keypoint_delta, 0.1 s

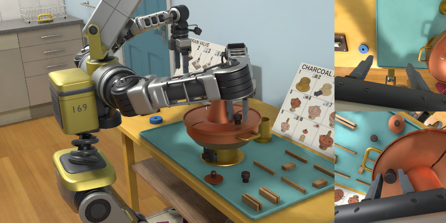R 198 526 1312, 2 100 -1, -92 2 38, 36. L 30 444 1651, 0 100 0, 33 0 -94, 79. Base. Camera 712, -2 35 94, 100 6 0

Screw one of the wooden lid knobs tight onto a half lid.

R500500500466501513533499487 L500500500
